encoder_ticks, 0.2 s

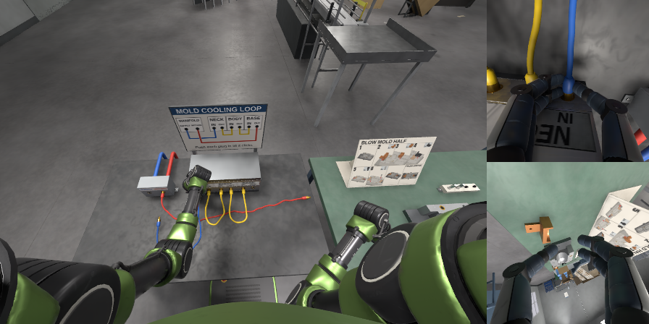R joints 48 -15 119 -37 -93 -41, 280 -565 210, 33 -58 -75, 94 11 33, 30, tips 0 -24 145, 12 23 147, -12 23 147. L joints -8 10 74 -37 -86 -78, 539 221 63, 9 -6 -99, 1 100 -6, 11, tips 0 15 144, 12 -14 146, -12 -13 146. Torso joints 822. Base. Camera 106 -4 977, 57 -3 -82, -6 -100 0
2592,1877,3405,1629,992,1586,30,0,-24,145,12,23,147,-12,23,147,1962,2162,2893,1625,1075,1161,11,0,15,144,12,-14,146,-12,-13,146,822,0,0,2048

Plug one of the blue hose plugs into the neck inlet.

2594,1876,3406,1630,993,1585,30,0,-24,145,12,23,147,-12,23,147,1962,2161,2894,1626,1073,1161,0,0,0,137,12,-2,141,-12,0,141,822,0,0,2048
